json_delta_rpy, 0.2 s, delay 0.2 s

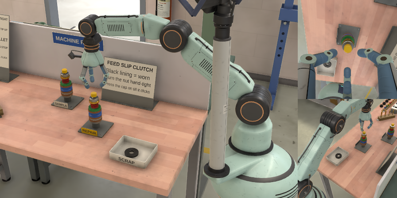R 512 396 233, 0 1 -100, 29 -96 -1, 52, tips 0 -34 146, 29 17 147, -29 17 146. Base. Camera -838 962 1000, 73 -46 -50, -52 -85 1

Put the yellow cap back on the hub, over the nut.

{"arm": {"position": {"x": -26.6, "y": -20.4, "z": 13.0}, "rotation": {"roll": 0.1, "pitch": -0.1, "yaw": 6.8}}}
